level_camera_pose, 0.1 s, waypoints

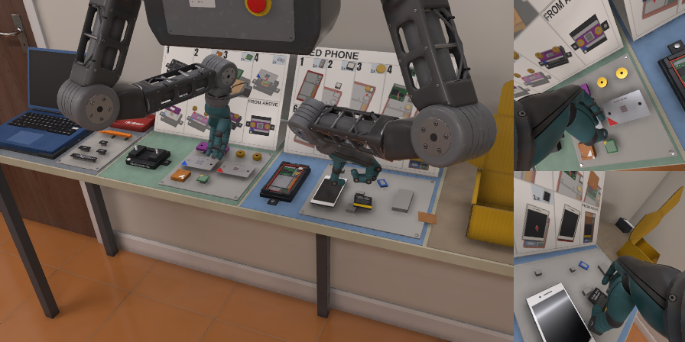R 181 698 1011, 1 100 2, 100 -1 5, 27, tips 15 18 107, 16 76 108, 6 44 74, -10 40 66. L -157 689 1183, -25 77 -59, -6 -62 -78, 15, tips 15 -32 124, 21 -62 126, 4 -62 125, -12 -63 122. Camera 743, -4 54 84, 100 7 0
R545675503501600502600499505027t500500500i500500500m500500500r500500500 L461672546475577441494438422015t500500500i500500500m500500500r500500500

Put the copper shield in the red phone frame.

R563674494500600505585498552022t500501500i500498500r500500499 L461672546476577441495438422016t500501500i500500499
